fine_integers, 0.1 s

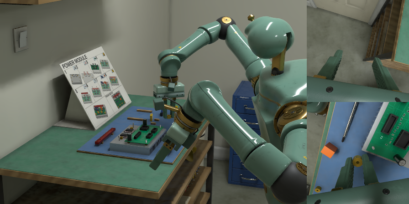R 489 -304 94, -1 0 -100, 94 33 -1, 18. L 515 346 184, 53 -11 -84, -21 -98 0, 60. Camera 491 1568 702, 3 -96 -29, -100 -3 1
48875,-30412,9408,-18105,-25588,51,1791,51475,34594,18351,29410,-3200,8734,5968

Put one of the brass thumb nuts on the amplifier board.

50668,-29350,9953,-14268,-27966,-41,937,51470,34587,18361,29401,-3203,8734,5968
